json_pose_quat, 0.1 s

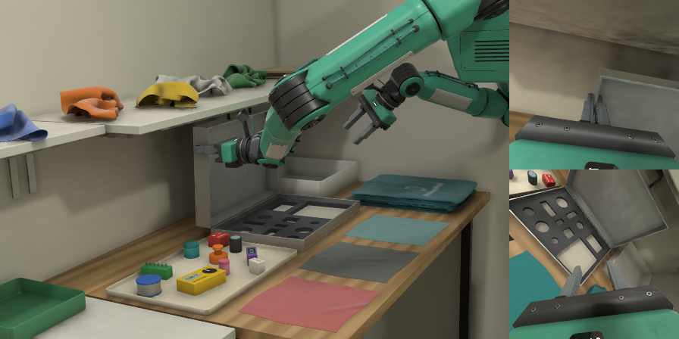R 437 -233 249, 72 -2 -70, 58 -54 61, 49. L 772 38 246, 99 -13 -4, -13 -99 0, 4. Base. Camera -29 1687 585, 36 -91 -21, -93 -36 -4
{"right": {"position": [0.437, -0.233, 0.249], "rotation": [0.193, 0.810, 0.438, 0.339], "gripper": 0.049}, "left": {"position": [0.772, 0.038, 0.246], "rotation": [0.044, 0.719, -0.046, 0.692], "gripper": 0.004}, "base": [0.000, 0.000, 0.000]}

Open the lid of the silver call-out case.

{"left": {"position": [0.776, 0.037, 0.246], "rotation": [0.046, 0.717, -0.043, 0.694]}}
